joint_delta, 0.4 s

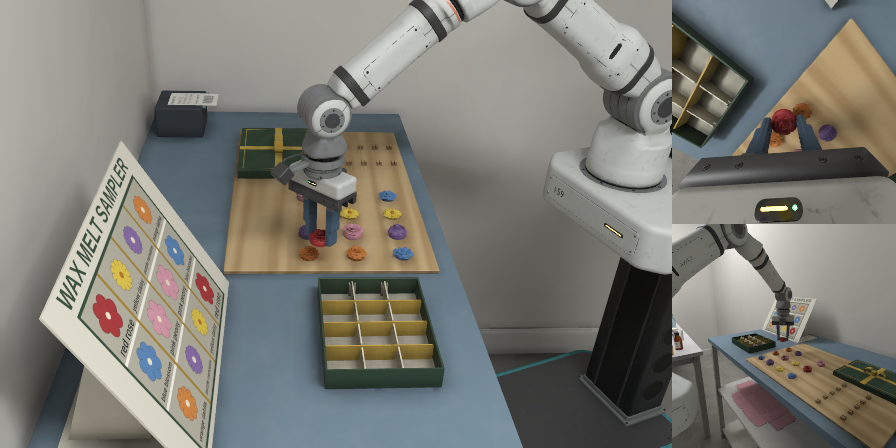R joints 3 48 81 0 52 -29, 692 -31 75, -1 0 -100, 44 -90 0, 35. Torso joints 534. Base. Camera 1108 925 721, -36 -78 -51, -92 40 4

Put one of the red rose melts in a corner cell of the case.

R418534430502533585496 B500500500
